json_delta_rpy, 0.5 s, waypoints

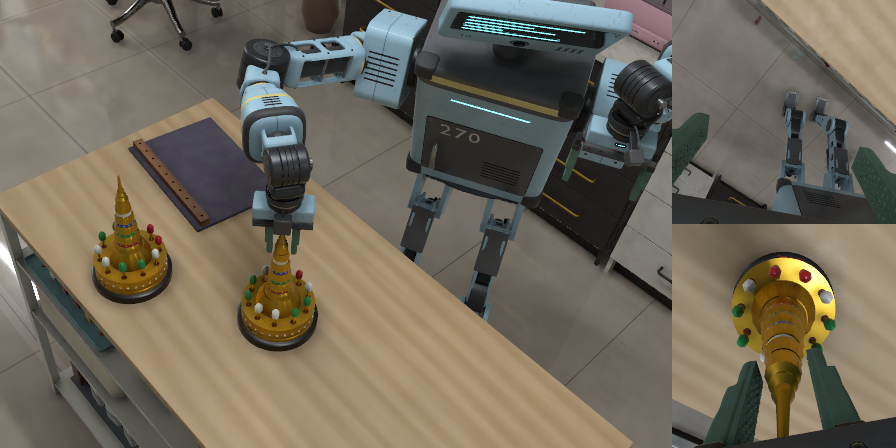R 575 -289 230, 0 0 -100, -32 95 0, 35. L 364 234 427, 0 0 -100, 0 -100 0, 110. Base. Camera 1525 57 1356, -67 -17 -72, -34 94 9

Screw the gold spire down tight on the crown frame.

{"right": {"position": {"x": 0.0, "y": 0.1, "z": -0.1}, "grip": 0.00}, "left": {"position": {"x": 0.0, "y": -0.1, "z": -0.1}}}
